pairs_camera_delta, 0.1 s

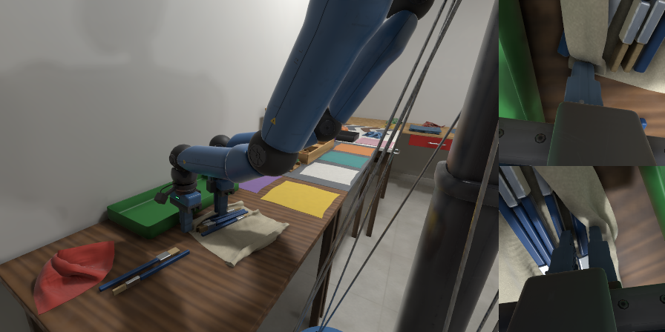R -99 151 890, -4 95 32, -59 -28 76, 17. L -193 188 798, -5 95 32, 73 25 -63, 0. Base. Camera 456, 4 -95 -32

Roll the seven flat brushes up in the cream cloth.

R: position x=+0 y=+0 z=+0 rotation rx=+0.0 ry=+0.0 rz=+0.0 | L: position x=+0 y=+3 z=+1 rotation rx=-0.1 ry=+0.0 rz=+0.0 | base forward=+0 left=+0 turn_left=+0.0
